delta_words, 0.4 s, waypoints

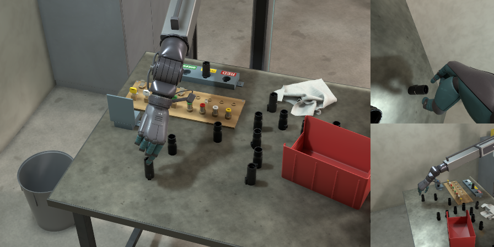R -128 1113 1152, -37 93 -1, 3 0 -100, 22, tips 15 19 122, 15 76 123, 6 37 87, -8 31 78, -18 32 70. Base. Camera 1192, -2 66 75, 100 3 0

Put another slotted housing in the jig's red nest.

R down 27 near 1 tipaway 0 close 8t500506500i500494500m500499500r500500499l500500500 B500500500
